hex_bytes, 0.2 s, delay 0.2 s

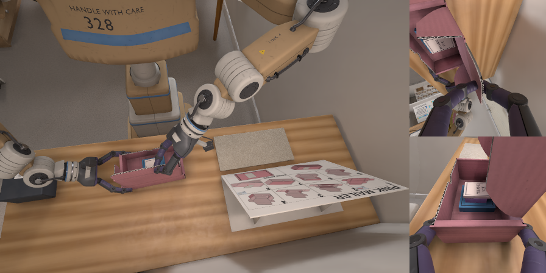R -216 714 159, 84 53 14, 17 -1 -99, 110, tips 0 -63 147, 0 63 148. L -85 535 134, -56 71 -42, 20 -37 -91, 0, tips 0 9 145, 0 -6 146. Base. Camera 754, 7 92 38, 100 -7 0

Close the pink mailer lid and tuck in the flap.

8058018088008008003EF8008008008008008008007A47FC6BD7BD932FFF800800800800800800800800800
